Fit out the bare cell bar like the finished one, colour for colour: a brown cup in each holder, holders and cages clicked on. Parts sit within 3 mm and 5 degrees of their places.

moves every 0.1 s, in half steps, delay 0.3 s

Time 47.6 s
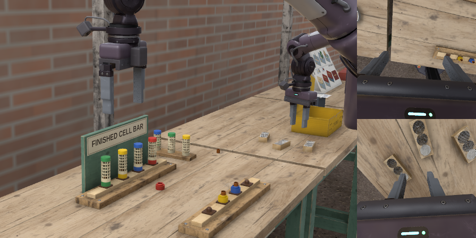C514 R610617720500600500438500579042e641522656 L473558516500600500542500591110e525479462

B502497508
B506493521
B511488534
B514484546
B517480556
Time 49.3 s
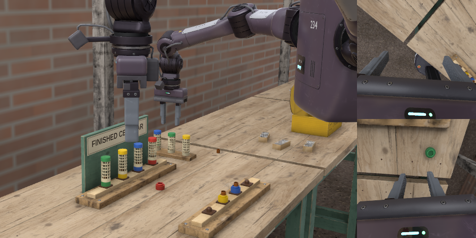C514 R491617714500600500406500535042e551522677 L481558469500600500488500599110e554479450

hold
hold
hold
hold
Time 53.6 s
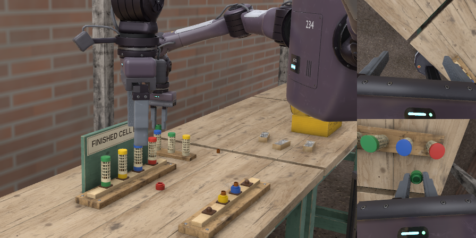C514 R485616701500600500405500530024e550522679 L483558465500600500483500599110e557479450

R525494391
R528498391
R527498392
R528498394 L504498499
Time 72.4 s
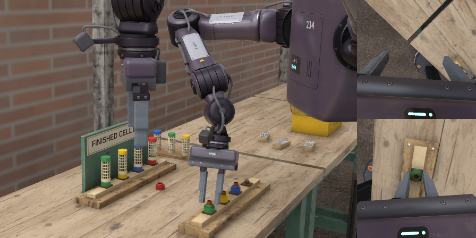C514 R520623548491596472404500529026e506526633 L483558464500600500483500599110e557479450

R477466506506500497500e497466497
R449466512511500497500
R430478515511500497500
R421494518513500496500
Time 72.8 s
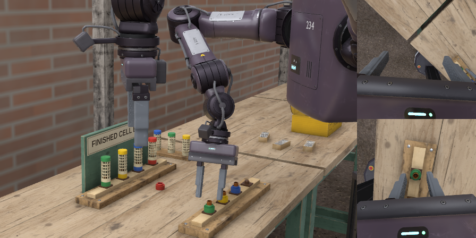C514 R520620548491596472404500529040e505523633 L483558464500600500483500599110e557479450

R417504520513500496500
R415504518511500497500e494488477
R418504518511500497500
R424504518513500498500
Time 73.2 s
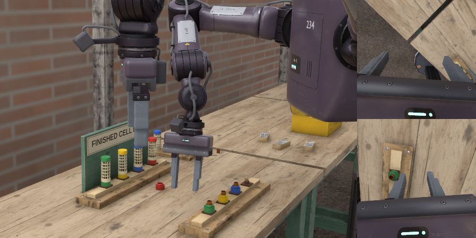C514 R503615552495598482404500529042e505518633 L483558464500600500483500599110e557479450

R437504516514502497500
R449502512511500497500
R463502509511500497500
R477500506511500497500
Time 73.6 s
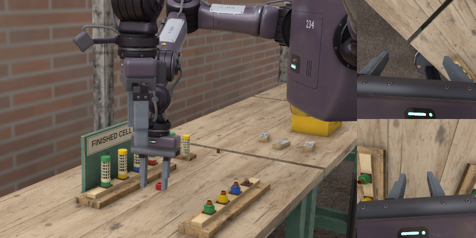C514 R485617555497600491404500529042e504516628 L483558464500600500483500599110e557479450

R492500503507500498500
hold
R503498503
hold
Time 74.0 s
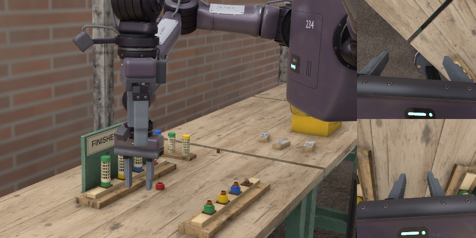C514 R477617557500600499404501529042e503515620 L483558464500600500483500599110e557479450

hold
hold
B499499495
B497497483
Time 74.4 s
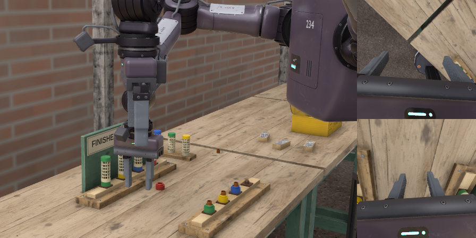C514 R477617557500600500404500529042e502515619 L483558464500600500483500599110e557479450

B495493466
B493490450
B492488440
B491487437
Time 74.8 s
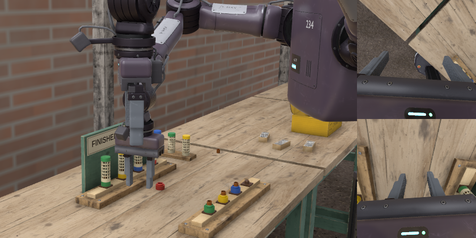C514 R478617562500600500405500533042e504515622 L481559469500600500486500599110e555479451

B491488441
B492490450
B495493464
B498496482
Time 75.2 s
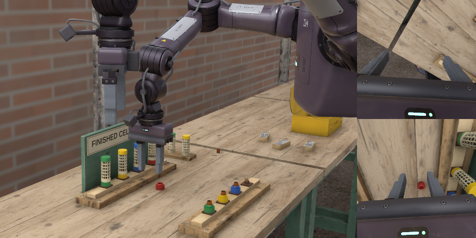C514 R484617592500600499413501549042e520515644 L470558500500600500505500600110e540479467

hold
hold
hold
hold
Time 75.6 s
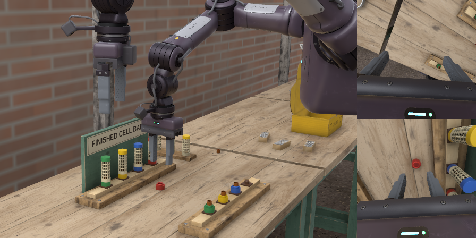C514 R490617606500600499418500557042e532515657 L467558516500600500514500599110e532479479

R504498504
hold
hold
hold
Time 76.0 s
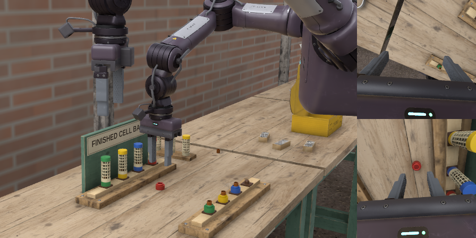C514 R489617604500600500418500557042e532515656 L466558514500600500514500599110e532479478

hold
R503502500
R503516500
R503532500
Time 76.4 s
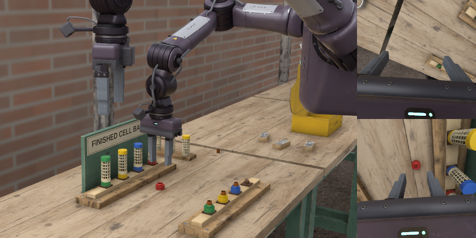C514 R489617605500600500418500557042e532515657 L467558515500600500514500599110e532479478

R503546500
R503554500
R503550500
R503540500
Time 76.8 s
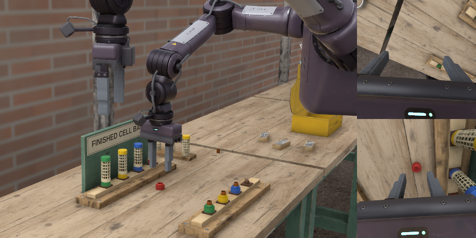C514 R489622604500600500418500557042e531518656 L467558515500600500514500599110e532479478

R501528501
R501518501
R501508501
hold
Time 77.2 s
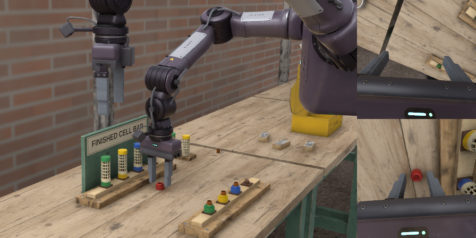C514 R489633604501600500418501557042e530524653 L467558515500600500514500599110e532479478

hold
R503498500501500501460
R503498500501500501460
R503498500500500500460
hold
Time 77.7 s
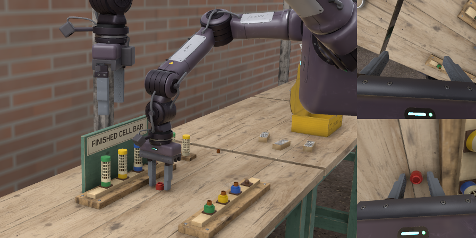C514 R489635604500600500418500557042e530526653 L467558515500600500514500599110e532479478

R501500501500500500472
hold
R504496501
R504480501
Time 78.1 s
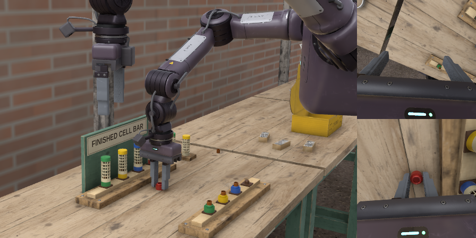C514 R489635604500600500418500557025e530526653 L467558515500600500514500599110e532479478

R506460500e503474506
R530450498e506468517
R558450495e512470531
R583460492e516478532
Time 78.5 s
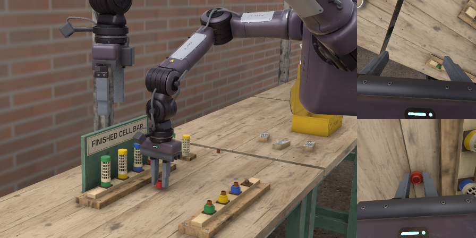C514 R489632604500600500418500557024e530525653 L466558515500600500514500599110e532479478

R596468490
R603478489
R602480487
R602482487
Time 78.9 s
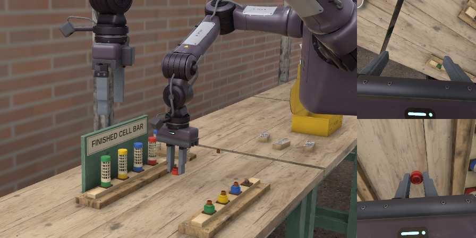C514 R500623603499600500418499557024e533518659 L467558515500600500514500599110e532479478

R602482487e504492507
R597482489
R590482490
R576484490
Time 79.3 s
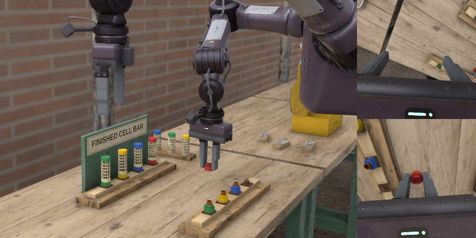C514 R526618599499600500418499557024e536518665 L467558515500600500514500599110e532479479

R562488491
R544492495
R530494498
R517498500
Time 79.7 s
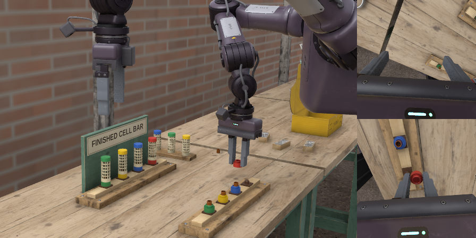C514 R544614597500600500418500557024e536517664 L467558515500600500514500599110e532479478

hold
hold
hold
R501518499
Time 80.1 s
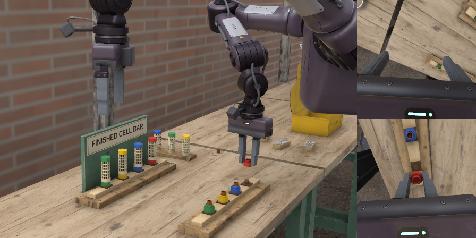C514 R549613596500600500418500557024e535518663 L467558515500600500514500599110e532479479

R501538499
R500542500e496522496
R500538500499500501500
R503528500
R504518501
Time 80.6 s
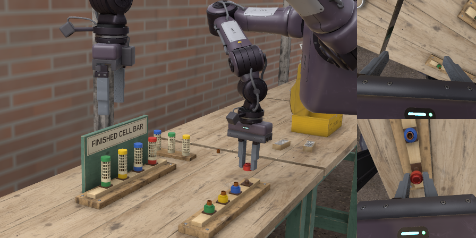C514 R549618596500600500418500557024e535521662 L467558515500600500514500599110e532479479

R503512500
R501512501
R501518501
R501524501
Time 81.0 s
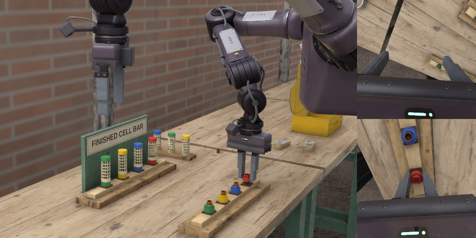C514 R549624596500600500418500557024e534524661 L467558515500600500514500599110e532479479

R501528501
R501532501
R503526503
hold
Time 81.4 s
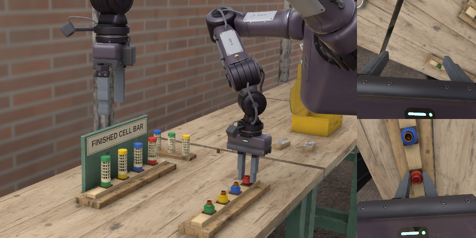C514 R549625596499600500418499557025e534525661 L467558515500600500514500599110e532479479

hold
R503510503
R503504503
R503498503
R503494503
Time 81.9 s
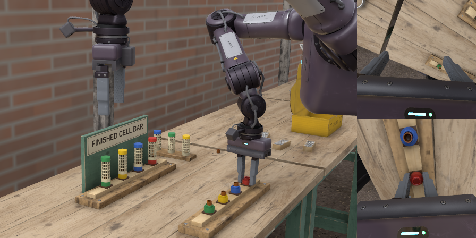C514 R549627596499600500418500557024e534527661 L467558515500600500514500599110e532479479

hold
hold
R501494501500500500517
hold
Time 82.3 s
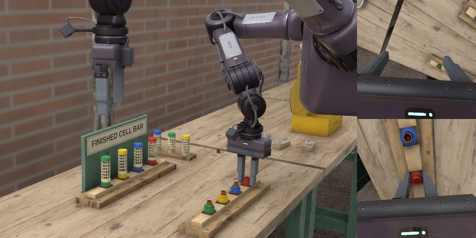C514 R549627596500600500418500557024e534527661 L466558515500600500514500599110e532479479

hold
hold
hold
hold
R504490501
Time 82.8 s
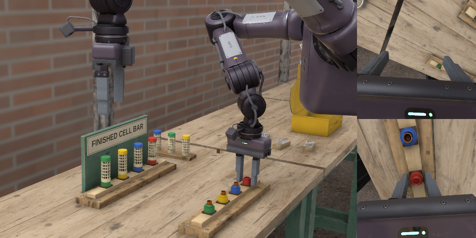C514 R549627596500600500418500557040e534526661 L467558515500600500514500599110e532479479

R504472501
R499460518500500500484e512464522
R495462548
R493476576
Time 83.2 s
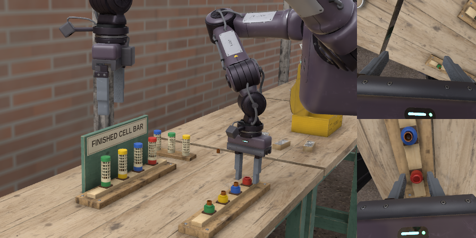C514 R549625596500600500418500557041e534526661 L467558515500600500514500599110e532479479

R491494595
R490506602
R489510603
R487510602
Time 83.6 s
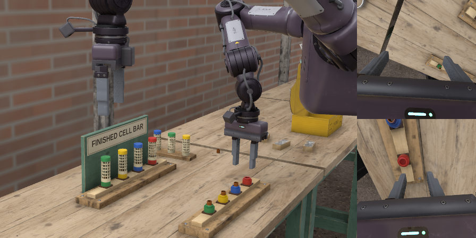C514 R547618606500600500418500557041e542519673 L467558514500600500514500599110e532479479

R487510602e613512556
R489512603
R490512605
R489510603
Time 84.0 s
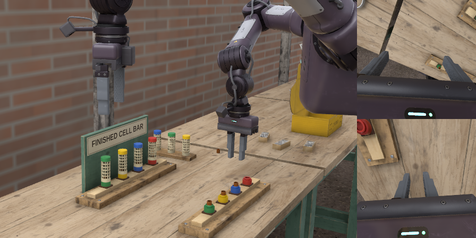C514 R544620631500600499418500557025e566518691 L467558515500600500514500599110e532479479

R487510602
R487510602
R487510602
R489510598
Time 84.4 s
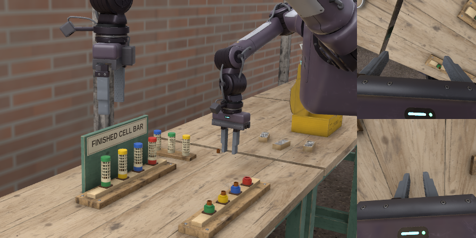C514 R541623654500600499418500557025e589521699 L467558515500600500514500599110e532479479

R489508592
R490506582
R493506568
R496504550
